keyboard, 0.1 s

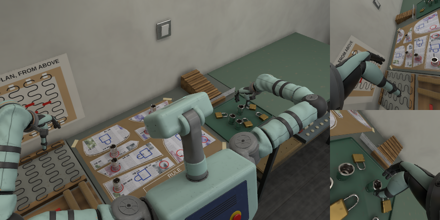R 369 922 1112, 0 100 0, -59 0 81, 44, tips 13 11 105, 18 68 105, 3 68 105. L -399 659 643, 0 100 0, -13 0 -99, 81, tips 13 10 103, 18 -89 104, 3 -90 105. Base. Camera 1800, -2 65 76, 100 3 0

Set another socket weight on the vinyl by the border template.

R> x1
